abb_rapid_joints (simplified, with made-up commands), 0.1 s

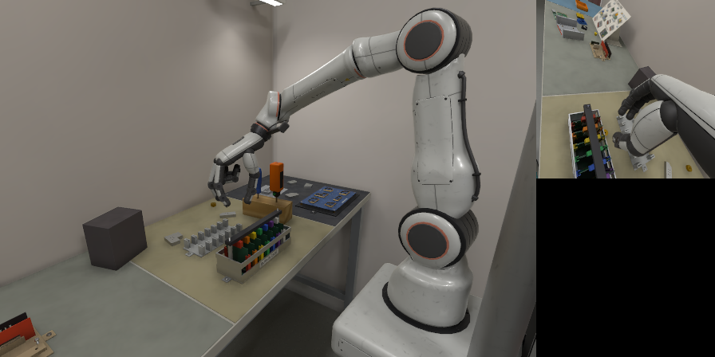R joints 5 4 110 24 69 -97, 551 105 190, -9 8 -99, 57 82 2, 39, tips 22 34 176, 34 94 178, 9 95 177, -14 57 93, -30 55 84. Torso joints 432. Base. Camera -31 611 494, 64 -71 -30, -74 -67 -1
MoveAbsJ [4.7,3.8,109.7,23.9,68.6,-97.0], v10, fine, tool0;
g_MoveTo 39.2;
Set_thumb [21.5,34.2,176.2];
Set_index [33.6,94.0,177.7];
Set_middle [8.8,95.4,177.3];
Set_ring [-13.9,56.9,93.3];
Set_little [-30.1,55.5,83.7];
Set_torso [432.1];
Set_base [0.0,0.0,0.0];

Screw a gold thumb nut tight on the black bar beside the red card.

MoveAbsJ [4.7,8.6,104.5,21.8,76.0,-104.5], v300, fine, tool0;
g_MoveTo 31.8;
Set_thumb [21.5,42.2,175.2];
Set_index [33.6,92.0,177.7];
Set_middle [8.8,92.4,177.3];
Set_ring [-13.9,56.9,92.3];
Set_little [-30.1,55.5,82.7];
Set_base [0.0,0.2,0.0];
